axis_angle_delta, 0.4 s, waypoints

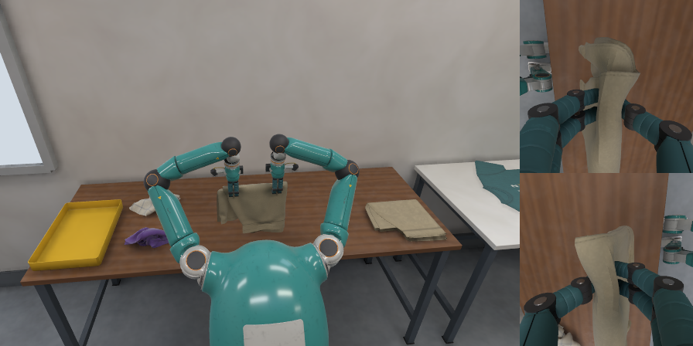R 400 -91 1096, 21 0 -98, -98 1 -21, 7, tips 0 -11 142, 12 12 146, -12 13 146. L 400 85 1095, 21 -1 -98, 98 -1 21, 11, tips 0 16 144, 12 -12 145, -12 -12 145. Base. Camera -750 111 1877, 85 -10 -52, -12 -99 0

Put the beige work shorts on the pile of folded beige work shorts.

right position: 0.0 -0.1 0.0; rotation: 0.73 -0.60 -0.32 0.1; gripper: 0.0; thumb: 0.0 1.8 -1.0; index: 0.0 -1.8 -0.9; middle: 0.0 -1.9 -0.9
left position: 0.0 0.0 0.0; rotation: 0.45 -0.83 0.31 0.1; gripper: 0.0; thumb: 0.0 -2.3 -1.2; index: 0.0 1.8 -0.8; middle: 0.0 1.8 -0.9
base: -0.1 -5.4 0.0
